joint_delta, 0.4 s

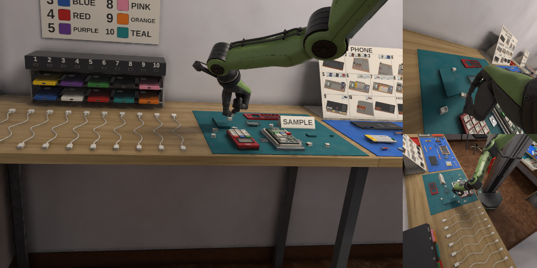R joints 14 43 53 -81 105, 354 -652 52, 0 -11 -99, -50 -86 9, 3, tips 18 33 107, 19 58 108, 7 44 65, -10 42 58. Torso joints 799. Base. Camera 310 479 355, 11 -94 -31, -99 -14 7

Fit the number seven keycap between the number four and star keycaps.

R353529654565461497t500504498i501495498m500500500r500500501 B500500500
